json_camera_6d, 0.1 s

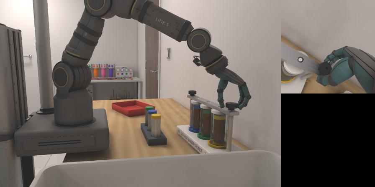R 270 34 682, -1 99 17, 100 3 -8, 37, tips 13 14 105, 20 64 105, 5 64 105. Base. Camera 328, 0 -99 -16
{"arm": {"position": [0.270, 0.034, 0.682], "rotation": [0.079, -0.164, 0.983, 0.997, 0.026, -0.076], "gripper": 0.037, "thumb": [0.013, 0.014, 0.105], "index": [0.020, 0.064, 0.105], "middle": [0.005, 0.064, 0.105]}, "base": [0.000, 0.000, 0.000]}

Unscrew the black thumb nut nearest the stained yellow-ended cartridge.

{"arm": {"position": [0.271, 0.032, 0.682], "rotation": [0.545, -0.135, 0.828, 0.839, 0.089, -0.537], "gripper": 0.037, "thumb": [0.013, 0.015, 0.105], "index": [0.020, 0.064, 0.105], "middle": [0.005, 0.063, 0.105]}, "base": [0.000, 0.000, 0.000]}
